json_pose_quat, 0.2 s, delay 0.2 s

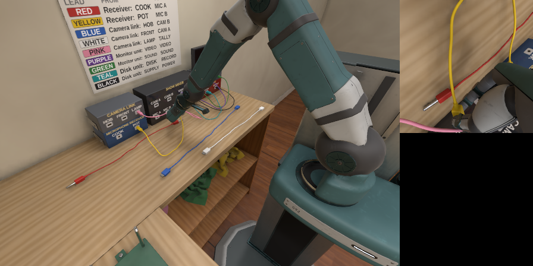R -8 -613 71, -62 -59 -51, 77 -35 -54, 2, tips 15 34 125, 17 57 126, 6 45 63. Base. Camera 479 -41 540, -59 -52 -62, -66 75 0
{"arm": {"position": [-0.008, -0.613, 0.071], "rotation": [0.022, 0.656, 0.570, -0.495], "gripper": 0.002, "thumb": [0.015, 0.034, 0.125], "index": [0.017, 0.057, 0.126], "middle": [0.006, 0.045, 0.063]}, "base": [0.000, 0.000, 0.000]}

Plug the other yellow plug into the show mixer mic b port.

{"arm": {"position": [-0.019, -0.623, 0.060], "rotation": [-0.024, 0.532, 0.679, -0.505], "gripper": 0.000, "thumb": [0.017, 0.049, 0.121], "index": [0.019, 0.043, 0.121], "middle": [0.006, 0.045, 0.062]}}
